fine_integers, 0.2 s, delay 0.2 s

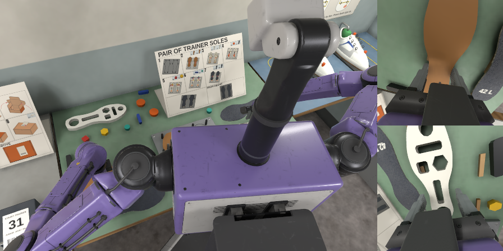R 454 -218 49, 13 4 -99, -95 -29 -13, 75. L 257 418 19, 12 3 -99, -94 -31 -12, 57. Base. Camera -231 190 968, 60 -10 -79, -10 -99 5
45360,-21768,4912,-24333,18035,-1166,7500,25716,41774,1939,-24621,17872,-1154,5666,0,0,0

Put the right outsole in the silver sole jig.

45343,-21780,4928,-24333,18036,-1168,7500,25761,41663,4878,-24600,17872,-1155,4671,-1,0,-6
